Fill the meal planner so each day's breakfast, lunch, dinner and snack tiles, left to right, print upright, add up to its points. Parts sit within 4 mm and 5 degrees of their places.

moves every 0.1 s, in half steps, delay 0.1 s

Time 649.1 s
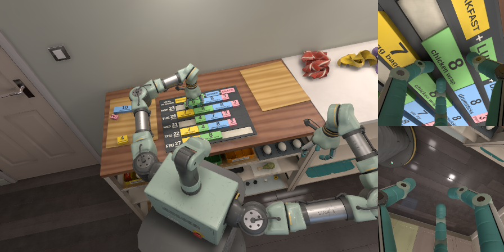C552 R608717375500600500600500510048t500446647i518511647m481510647e619681309 L480749483502600501481499598048t500554646i518489647m482489646e417695448

L467466496500516500500
L445470494500528500500
L414476492500544500500
L389482490500556500500
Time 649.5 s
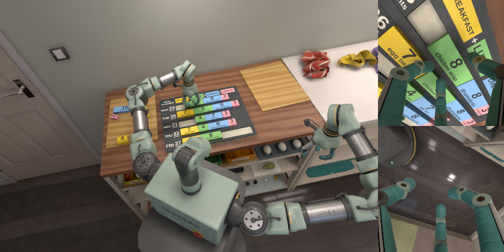C552 R608717375500600500600500510048t500446647i518511647m481510647e619681309 L475744482502600501490499599048t500554646i518489647m482489646e413691446

L373488490499566502500
L366492488499570502500
L366494488499570502500
L366498488499570502500
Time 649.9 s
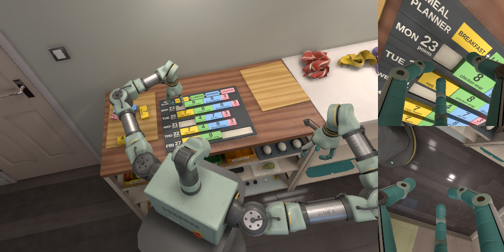C552 R607717375500600500600500510048t500446647i518511647m481510647e619681309 L456742481502600500524499597048t500554646i518489647m482489646e395689439

L366500488501572503500
L366504488502572501500
L366506488500572500500
L369510488499570502500
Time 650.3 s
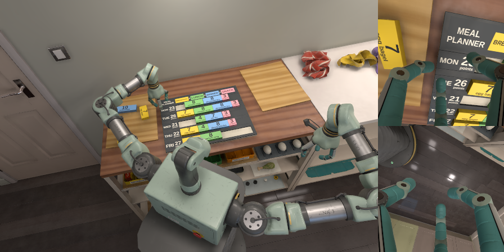C552 R607717375500600500600500510048t500446647i518511647m481510647e619681309 L427742479501600500569499572048t500554646i518489647m482489646e377690428

L382512489501564503500
L401512489501554503500
L430508492502538501500
L455506493500526500500
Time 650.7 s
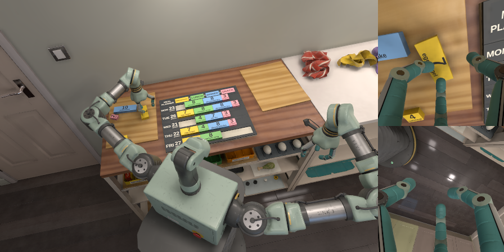C552 R607717375500600500600500510048t500446647i518511647m481510647e619681309 L405745477501600500592500538048t500554646i518489647m482489646e366695418

L479502496
hold
hold
hold
